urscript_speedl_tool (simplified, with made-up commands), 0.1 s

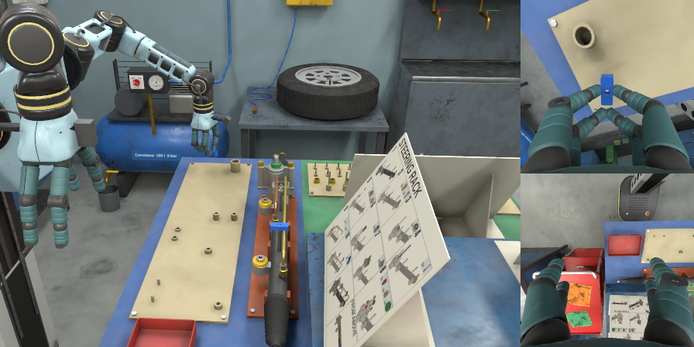R -253 346 550, 0 100 0, 6 0 100, 112, tips 19 -66 131, 19 66 131, -19 66 131, -19 -66 131. L -173 680 1423, 1 100 0, -38 0 -93, 10, tips 19 13 130, 19 -14 131, -19 -7 129, -19 4 129. Base. Camera 757, 0 47 88, 100 0 0

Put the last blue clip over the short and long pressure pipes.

right: speedl(in_tool([0.001, -0.003, 0.001, 0.00, 0.00, 0.00]), a=5)
right: rq_move(0)
right: set_thumb([0.000, 0.000, 0.000])
right: set_index([0.000, 0.000, 0.000])
right: set_middle([0.000, 0.000, 0.000])
right: set_ring([0.000, 0.000, 0.000])
left: speedl(in_tool([0.152, 0.124, -0.108, 0.01, 0.01, -0.18]), a=5)
left: rq_move(255)
left: set_thumb([0.000, 0.000, 0.000])
left: set_index([0.000, 0.000, -0.009])
left: set_middle([0.000, 0.000, 0.000])
left: set_ring([0.000, 0.000, 0.000])
set_base([0.000, 0.000, 0.00])
